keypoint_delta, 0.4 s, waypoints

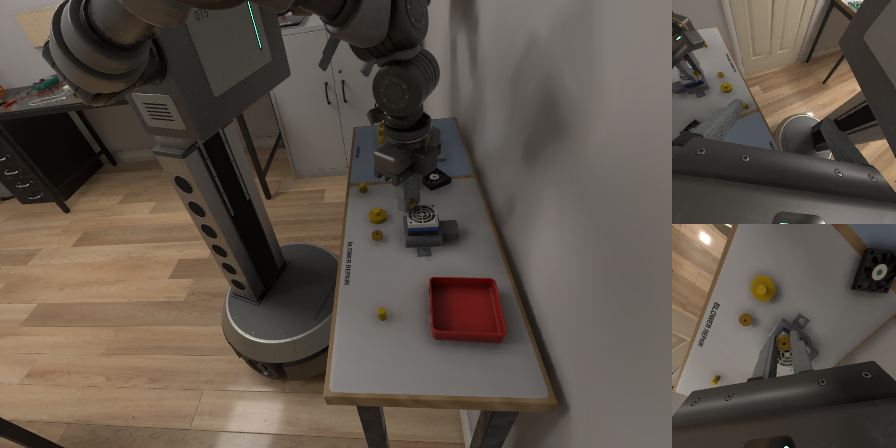R 68 395 485, 0 100 0, 74 0 68, 19. L -20 243 767, -53 61 -59, -74 2 68, 110. Base. Camera 461, -10 66 74, 99 15 0

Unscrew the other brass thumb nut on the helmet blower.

R499498499486499494517499505 L499500500 B500500500
